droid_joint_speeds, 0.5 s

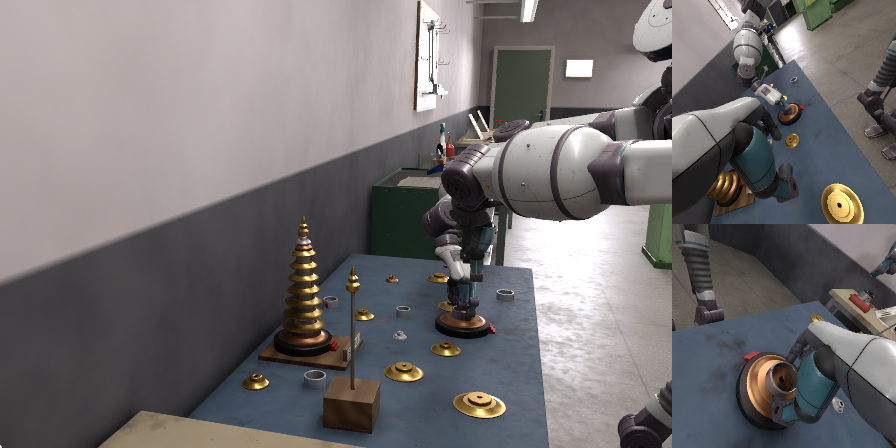R joints 103 39 -110 104 115 -46 -69, 546 -26 48, -2 2 -100, -43 90 3, 39, tips 22 17 145, 22 99 146, 9 54 91. L joints 111 83 -96 122 116 -58 -55, 506 308 244, 0 -3 -100, -11 99 -3, 28, tips 24 -24 133, 24 -92 135, 9 -54 93. Torso joints 482. Base. Camera 452 1531 603, 26 -94 -21, -96 -27 1

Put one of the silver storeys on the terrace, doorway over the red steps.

[-0.01, 0.01, 0.00, 0.00, 0.00, 0.00, -0.01, 0.73, 0.004, 0.010, -0.016, 0.004, -0.010, -0.016, 0.000, 0.000, 0.003, 0.00, 0.00, 0.00, 0.00, 0.00, 0.00, 0.00, 0.76, 0.000, 0.000, 0.000, 0.000, 0.000, 0.000, 0.000, 0.000, 0.000, 0.000, 0.000, 0.000, 0.000]
